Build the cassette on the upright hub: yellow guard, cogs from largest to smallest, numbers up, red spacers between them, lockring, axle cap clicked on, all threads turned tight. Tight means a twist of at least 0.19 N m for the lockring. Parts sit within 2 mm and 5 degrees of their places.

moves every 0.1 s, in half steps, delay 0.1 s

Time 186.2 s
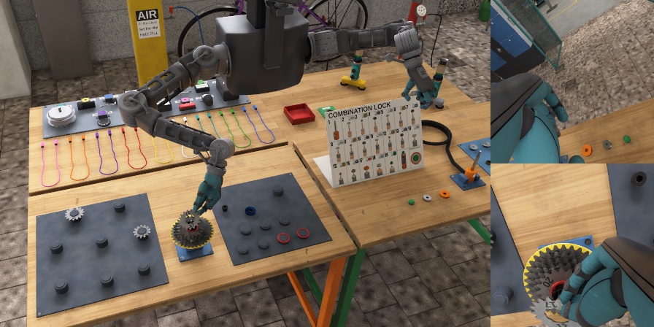C541 R459788520451532419519595527000t515541624i523553625m506554624r490543556e403736590 L648732596501600500445500584029t516483607i516423608m506457574r490460566e659713699

hold
hold
hold
R499506502500498500500
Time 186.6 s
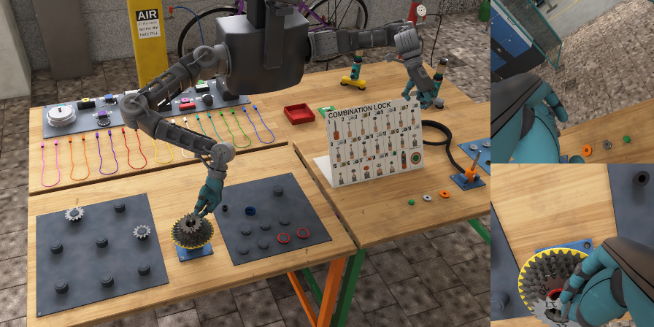C541 R459790520451533419519595527000t515541624i523553625m506554624r490543556e403736590 L648732596501600500445500584029t516483607i516423608m506457574r490460566e659713700

R499514502
R501516503500498500500
R502514501
R503508504
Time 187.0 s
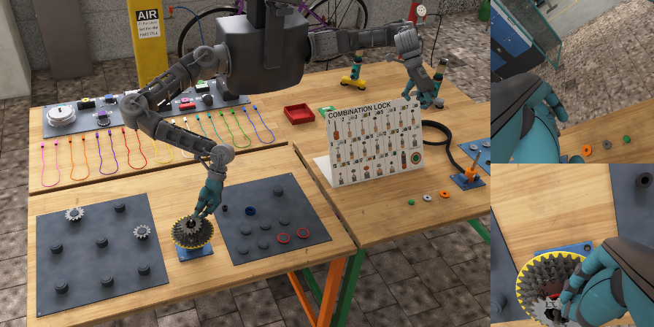C541 R459793520453533418519595527000t515541624i523553625m506553624r490543556e403737590 L648732596501600500445500584029t516483607i516423608m506457574r490460566e659713700

R503504506
R503504506
R503506506
Rt501518492i499493497
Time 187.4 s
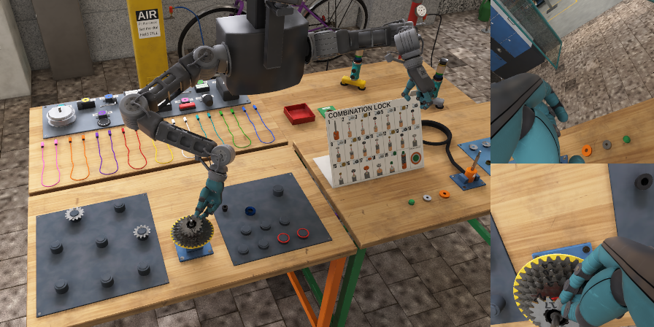C541 R460794521452532418519595526000t515541624i523553625m506553624r490543556e403737590 L648732596500600500445500584029t516483607i516423608m506457574r490460566e659713700

hold
hold
hold
hold
R501500503513500493500
